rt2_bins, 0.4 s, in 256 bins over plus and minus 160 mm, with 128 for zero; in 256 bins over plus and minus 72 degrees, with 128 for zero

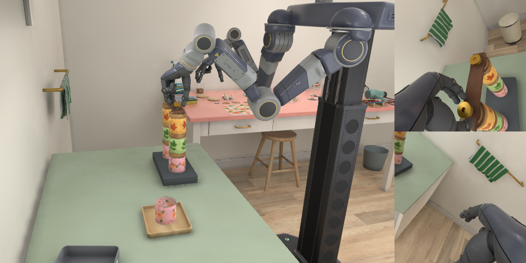R 307 -418 1058, 0 0 -100, 100 0 0, 96, tips 15 -12 123, 23 106 124, 6 106 125, -10 40 66, -22 39 60. L 582 55 1078, -1 1 -100, -59 81 1, 34, tips 14 -22 124, 24 -71 125, 7 -71 125, -9 -40 63, -21 -39 58. Base. Camera 837 1118 1344, -28 -91 -32, -96 28 3

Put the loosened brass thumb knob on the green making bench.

0 128 128 128 128 128 128 0 128 128 128 128 128 128 128 128 128 128 128 128 128 128 128 128 128 126 128 127 54 195 129 124 128 128 132 128 128 133 128 128 128 130 128 128 130 128 128 128
